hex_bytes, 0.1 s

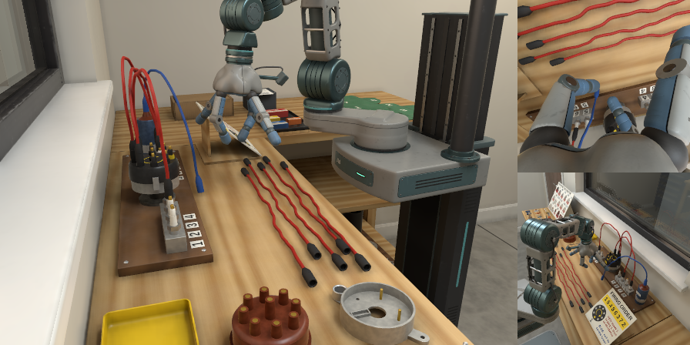R -60 280 962, -9 99 -8, -69 -12 -71, 26, tips 0 -23 157, 124 0 138, 0 22 157, -124 0 138. Base. Camera 1283, -1 36 93, 100 2 0

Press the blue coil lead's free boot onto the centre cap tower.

85083D84E7D78006A7D65800800800800800800800800800800800800800800800
